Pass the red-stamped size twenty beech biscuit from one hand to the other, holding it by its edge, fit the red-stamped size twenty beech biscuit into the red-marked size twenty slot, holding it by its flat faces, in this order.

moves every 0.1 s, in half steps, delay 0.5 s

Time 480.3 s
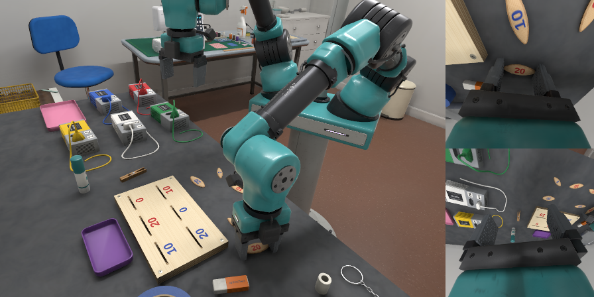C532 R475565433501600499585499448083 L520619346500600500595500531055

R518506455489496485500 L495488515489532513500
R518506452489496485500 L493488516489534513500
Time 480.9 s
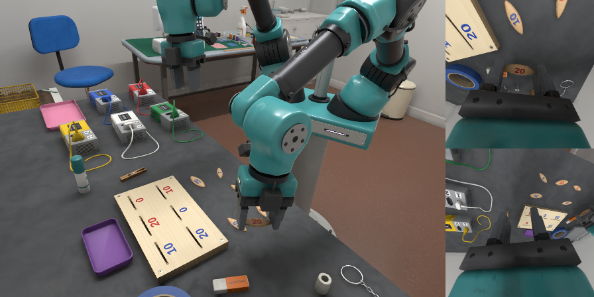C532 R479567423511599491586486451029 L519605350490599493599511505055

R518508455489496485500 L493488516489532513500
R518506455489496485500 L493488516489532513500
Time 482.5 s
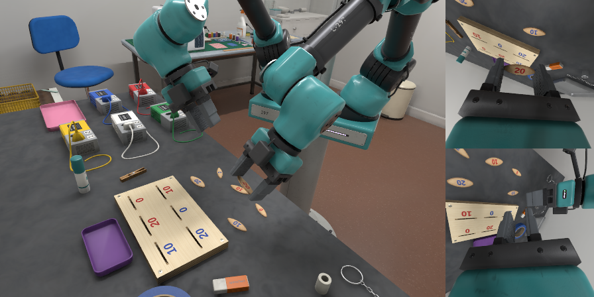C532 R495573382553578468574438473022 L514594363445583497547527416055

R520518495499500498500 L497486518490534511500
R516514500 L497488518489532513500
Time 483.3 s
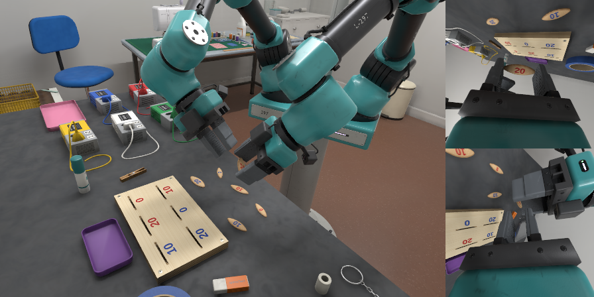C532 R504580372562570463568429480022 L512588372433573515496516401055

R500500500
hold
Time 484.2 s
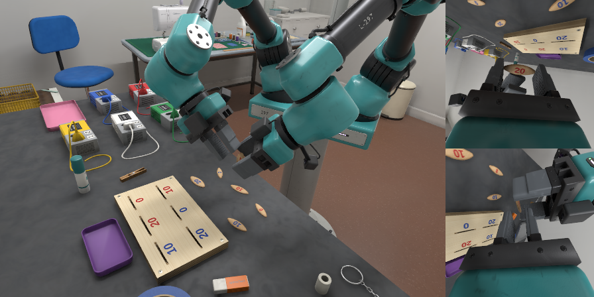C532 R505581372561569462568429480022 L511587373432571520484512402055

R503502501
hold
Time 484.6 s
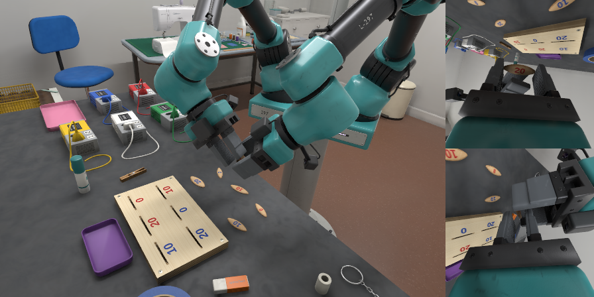C532 R508584371559569459568429480022 L511587373432571520484512402055

hold
hold
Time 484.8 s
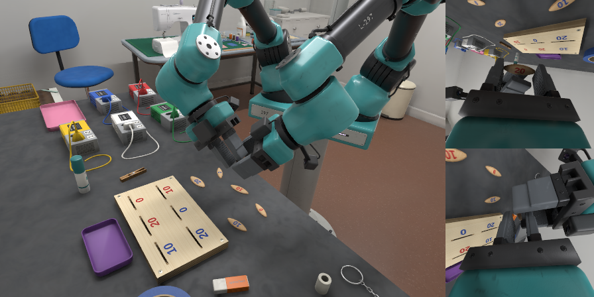C532 R509585371559569459568429480022 L511587373432571520484512402055

hold
hold
hold
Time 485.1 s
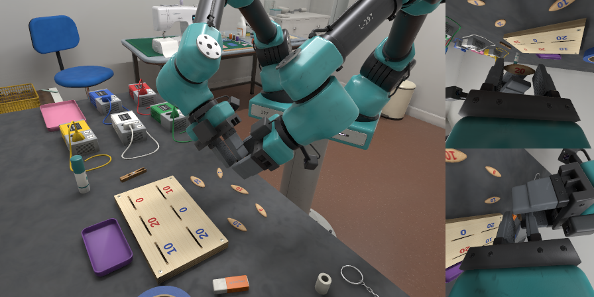C532 R509585371559569459568429480022 L511587373432571520484512402055

hold
hold
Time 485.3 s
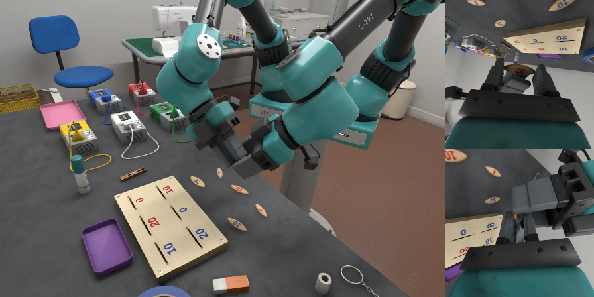C532 R509585371559569459568429480007 L511587373432571520484512402055

L498500501500500500517
hold
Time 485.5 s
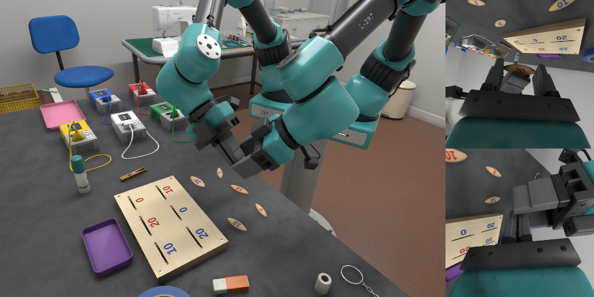C532 R509585371559569459568429480003 L511587373432571520484512402055

hold
hold
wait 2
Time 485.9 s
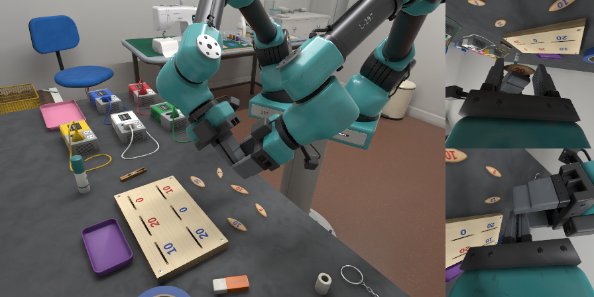C532 R509585371559569459568429480003 L511587373432571520484512402055

R493494500 L508496498
R479482500 L522492494
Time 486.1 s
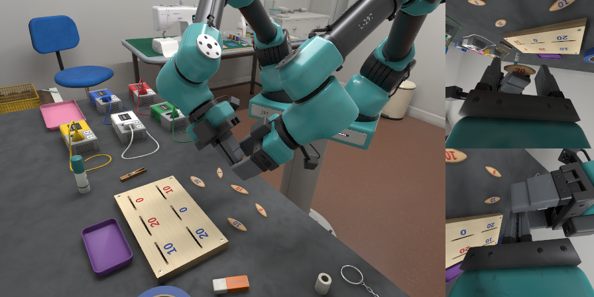C532 R509585371559569459568429480003 L511587373432571520484512402072

R463482496497494506500 L541484487
R452494489493484516500 L562476482
R449508484492478521500 L573468478
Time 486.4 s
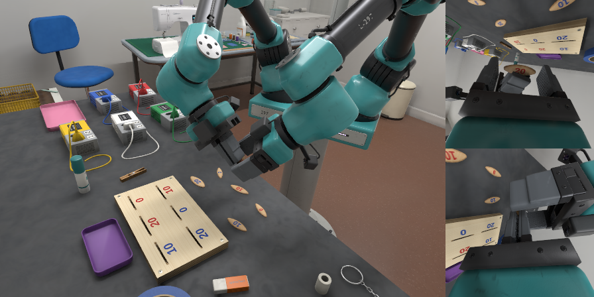C532 R509585371559569459568429480003 L511587373432571520484512402072

R451516480491476524500 L576468479
R453524479492476526500 L563474481
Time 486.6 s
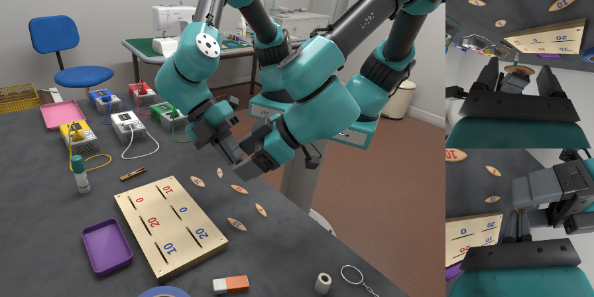C532 R507583371559569459568429480003 L513586373432571520484512402072

R453524479492476526500 L545482485
R453524479490476527500 L525490492
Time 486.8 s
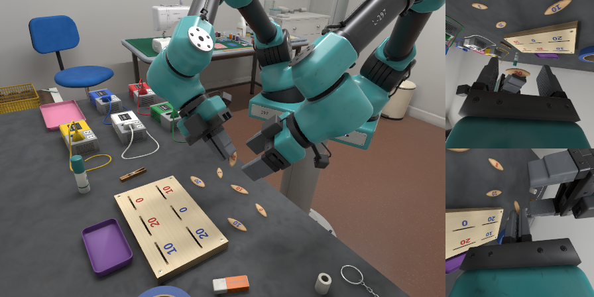C532 R501582370558571461573433485003 L520584371432571520484512402072

R453524479490476527500 L514496496
R456522480492474526500 L504498500
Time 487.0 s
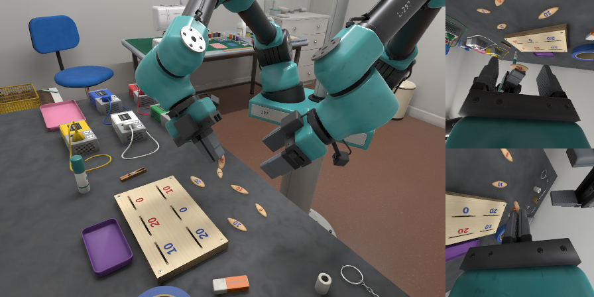C532 R496583368555575463579439494003 L528580369432571520484512402072

R453522479492474526500
R453524479490474527500
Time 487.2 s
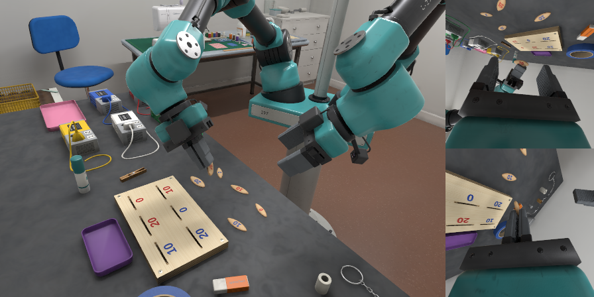C532 R491586366551579466585447504003 L533578367432571520484512402072

R453524479489476525500 L500500500
R455522478489476525500
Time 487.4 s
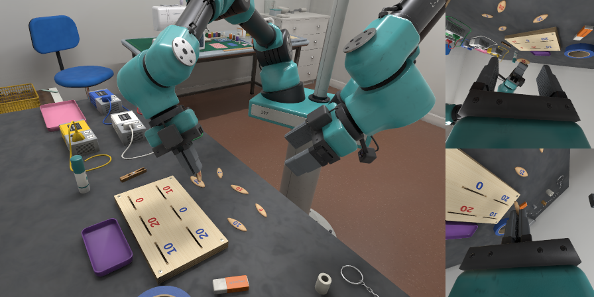C532 R485589364546583468589456514003 L535577366432571520484512402072

R452522477490476527500
R454526476492476526500
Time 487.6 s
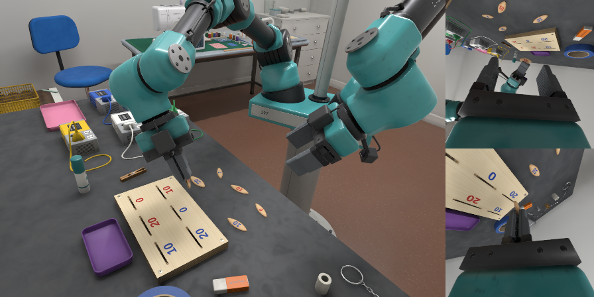C532 R480591361541586470591466524003 L535577366432571520484512402072

R455536478491476524500
R467542483492482518500
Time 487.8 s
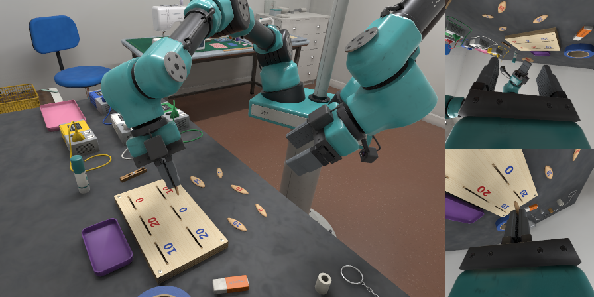C532 R475593359535589470591476534003 L535577366432571520484512402072

R483544491496490509500
R495536496
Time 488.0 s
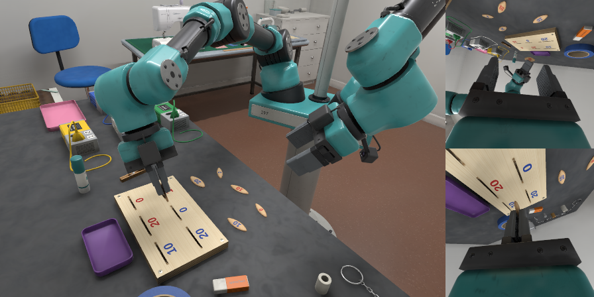C532 R470596357529591470589486543003 L535577366432571520484512402072

R497522499
R500510500
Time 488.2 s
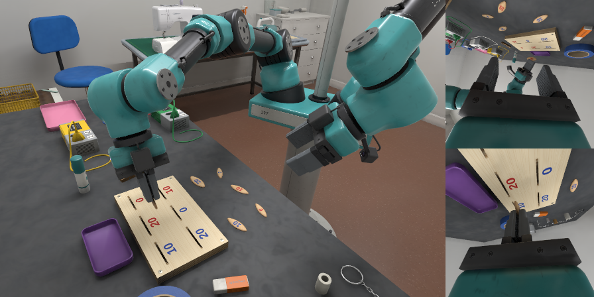C532 R465599355523592470585495552003 L535577366432571520484512402072

R500502500
hold
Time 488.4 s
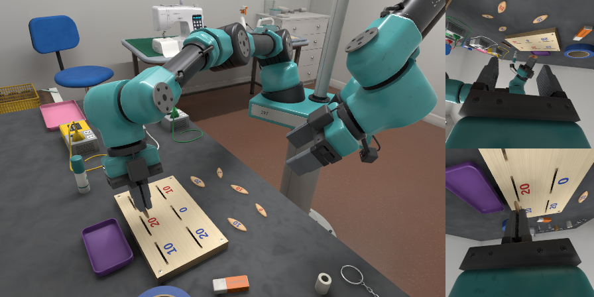C532 R463604354521593469583500555003 L535577366432571520484512402072

hold
R501506502498500501500
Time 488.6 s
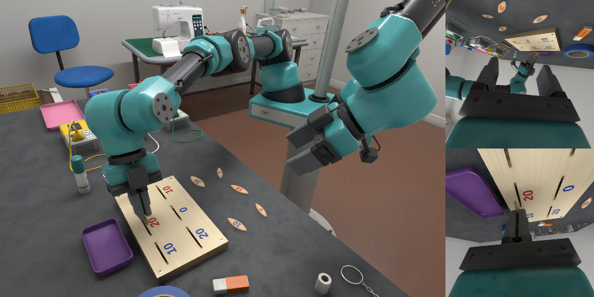C532 R463607353521593469583500556003 L535577366432571520484512402072

R502512503
R501510502
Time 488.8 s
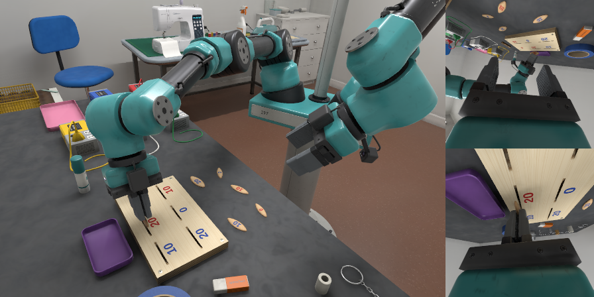C532 R463607353521593469583500555003 L535577366432571520484512402072

R500506500
hold
hold
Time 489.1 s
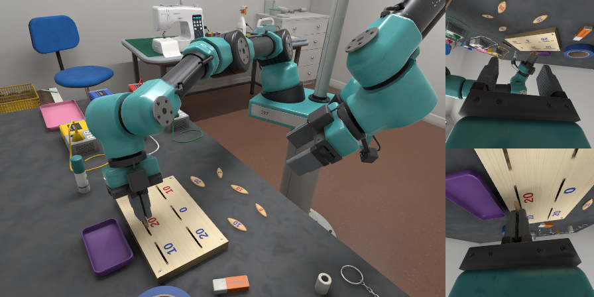C532 R463608353521593469583500556003 L535577366432571520484512402072

hold
R500502500
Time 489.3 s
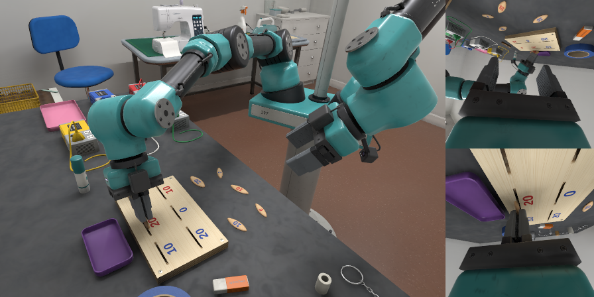C532 R463609354521593468583500555003 L535577366432571520484512402072

R501504502
R501506502
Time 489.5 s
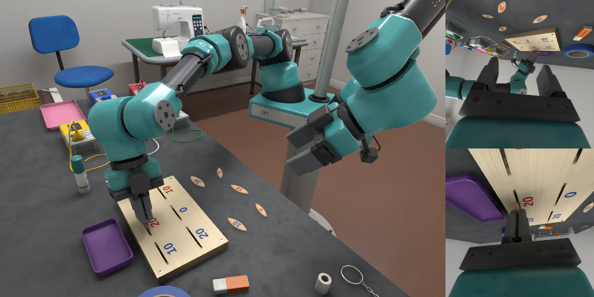C532 R463609354521593468583500555003 L535577366432571520484512402072

R500506500
R499508498
R499510498
R500512500
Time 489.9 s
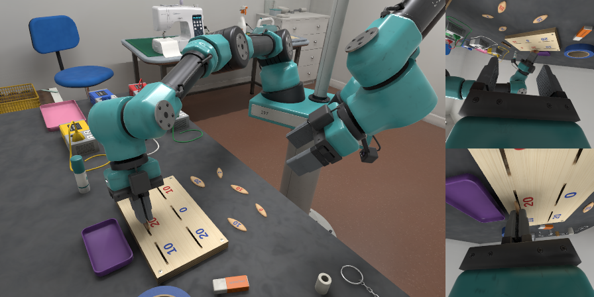C532 R463610354521593468583500555003 L535577366432571520484512402072

R500516500
R500512500
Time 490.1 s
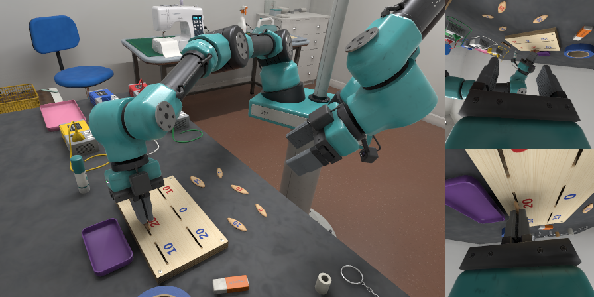C532 R463610354521593468583500555003 L535577366432571520484512402072

R500506500
hold
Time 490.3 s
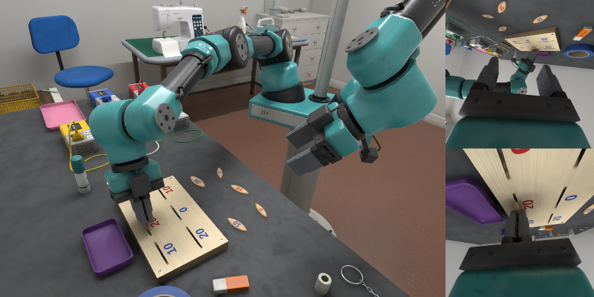C532 R463611354521593468583500555003 L535577366432571520484512402072

hold
R500502500
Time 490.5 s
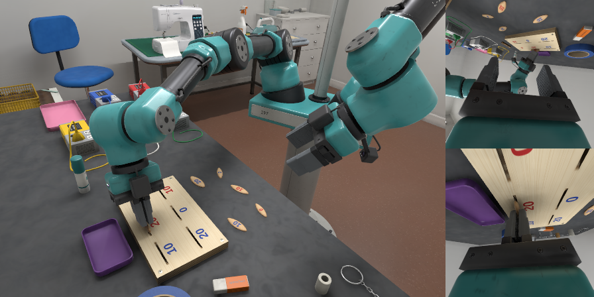C532 R463612354521593468583500555003 L535577366432571520484512402072

R500504500
hold
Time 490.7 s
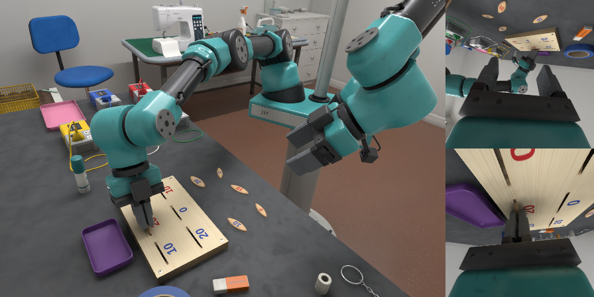C532 R463614354521593468583500555003 L535577366432571520484512402072

R500504500501500502500
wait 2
R500502500
R500500500500500500513
hold
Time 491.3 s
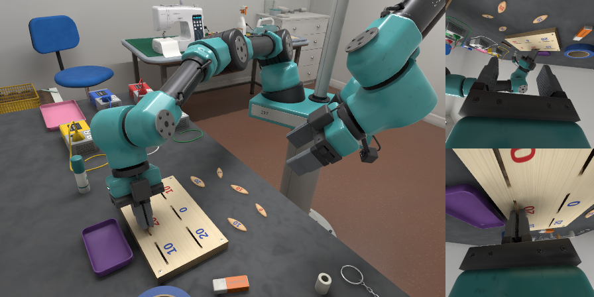C532 R463614354521593468583501555003 L535577366432571520484512402072

hold
hold
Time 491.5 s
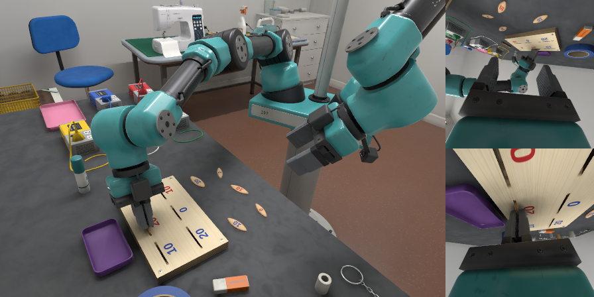C532 R463614354520593468583501555003 L535577366432571520484512402072

R500498500500500500540
R500486500500500500540
R501470502500500500540
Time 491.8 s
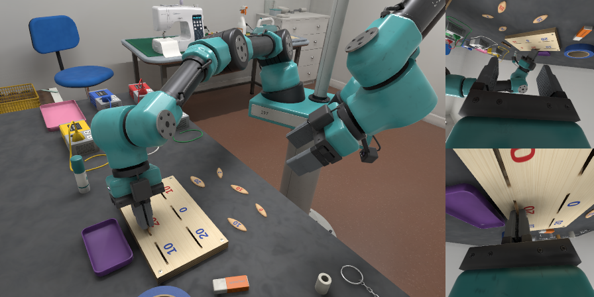C532 R463614354520593468583501555010 L535577366432571520484512402072

R501452513500500500540
R498440529500500500534
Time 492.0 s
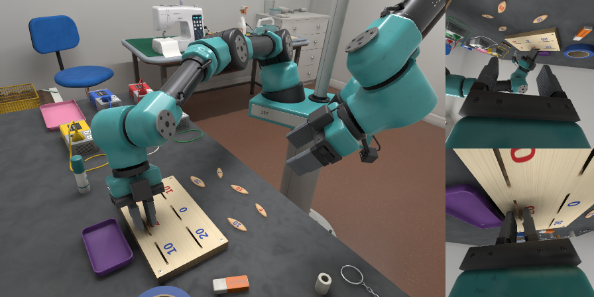C532 R463614354520593468583501555016 L535577366432571520484512402072

R497440550
R499450566
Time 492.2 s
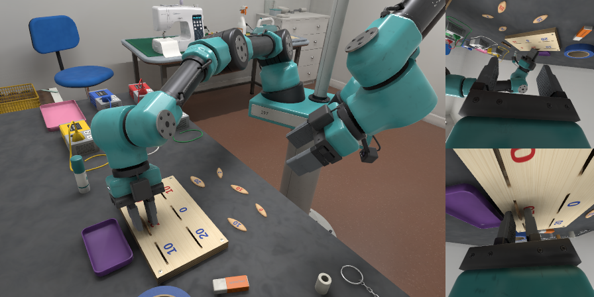C532 R463613354520593468583501555029 L535577366432571520484512402072

R500460563
R500468551
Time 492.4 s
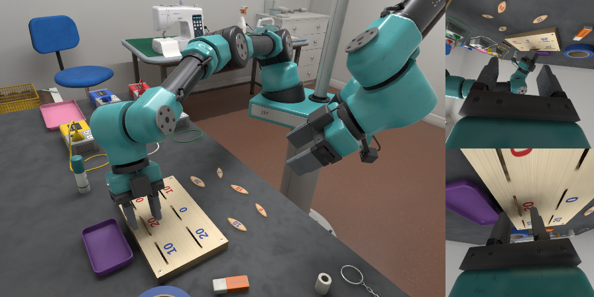C532 R463609354520593468583501555047 L535577366432571520484512402072

R500480532
R500490516
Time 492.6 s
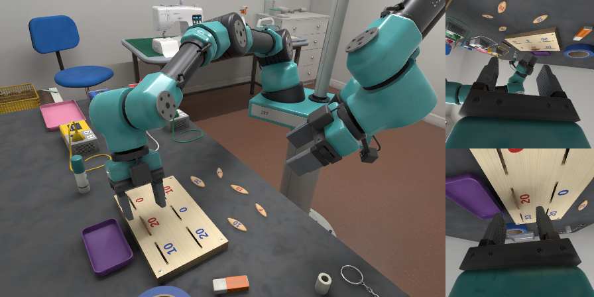C532 R463603358520593468583501555065 L535577366432571520484512402072

hold
R498498501
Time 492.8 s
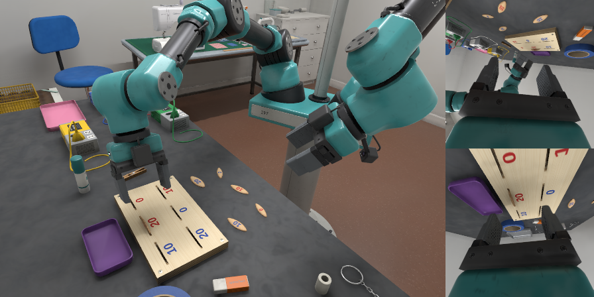C532 R463597366520593468583501555076 L535577366432571520484512402072

hold
R500500500
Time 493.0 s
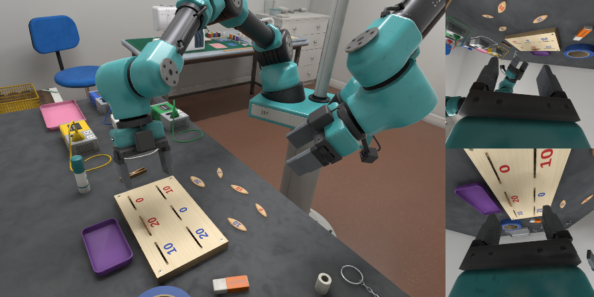C532 R463594371520593468583501555076 L535577366432571520484512402072

hold
hold
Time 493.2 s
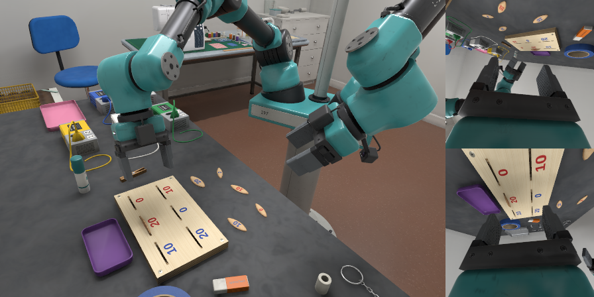C532 R463594372520593468583501555076 L535577366432571520484512402072

hold
hold
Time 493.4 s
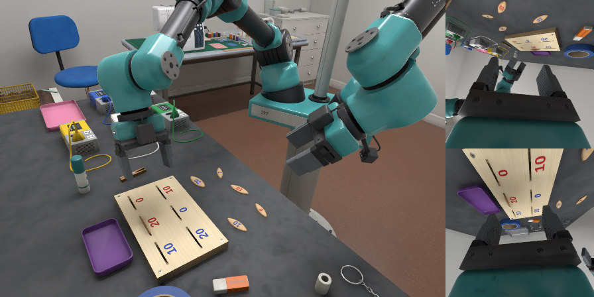C532 R463594372520593468583501555076 L535577366432571520484512402072

hold
hold
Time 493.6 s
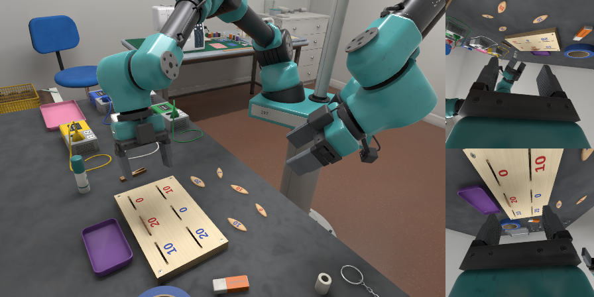C532 R463594372520593468583501555076 L535577366432571520484512402072

hold
hold
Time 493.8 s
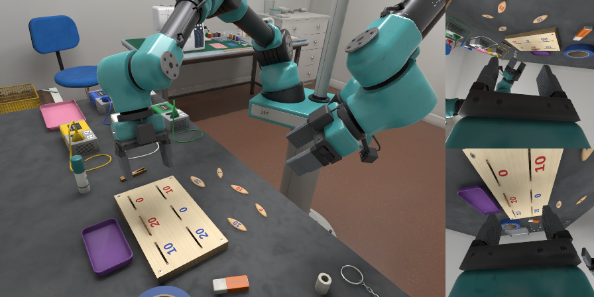C532 R463594372520593468583501555076 L535577366432571520484512402072

hold
hold
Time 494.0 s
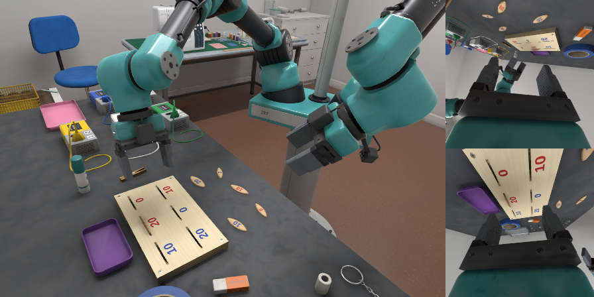C532 R463594372520593468583501555076 L535577366432571520484512402072

hold
hold
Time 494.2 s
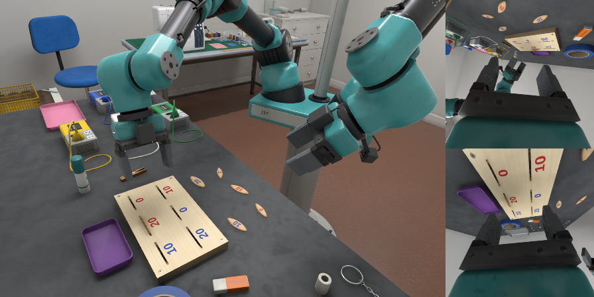C532 R463594372520593468583501555076 L535577366432571520484512402072

done
